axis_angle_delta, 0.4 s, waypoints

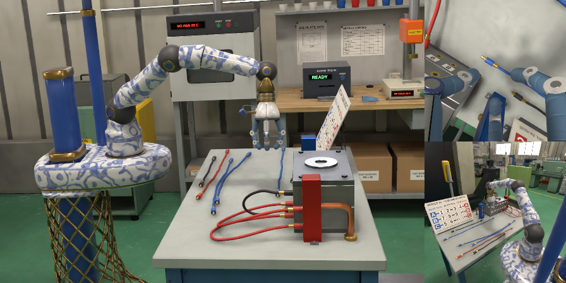R 596 -236 1011, -3 -19 -98, 10 98 -19, 47, tips 0 -32 147, 28 16 146, -27 15 147. Base. Camera 492 -2077 1525, -4 97 -26, 100 3 -6

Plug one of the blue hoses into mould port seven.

position: 3.6 -1.6 -11.9; rotation: 0.83 -0.29 -0.48 0.9; thumb: 0.0 0.0 0.0; index: 0.0 0.0 0.0; middle: 0.0 0.0 0.0
base: 0.0 0.0 0.0
